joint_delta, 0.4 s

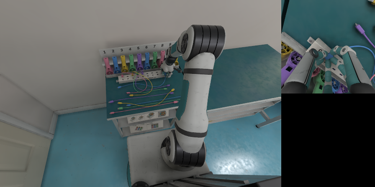R joints 14 36 99 2 31 -97, 656 -147 46, 23 -4 -97, 16 99 0, 13, tips 0 -15 146, 22 -7 145, 7 13 145, -8 12 146, -21 -6 145. Torso joints 622. Base. Head -10 56. Camera 13 174 756, 55 -10 -83, -17 -99 0

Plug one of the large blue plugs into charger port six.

R500499501500500501534t500484500i509497502m512514501r490513501l491496502
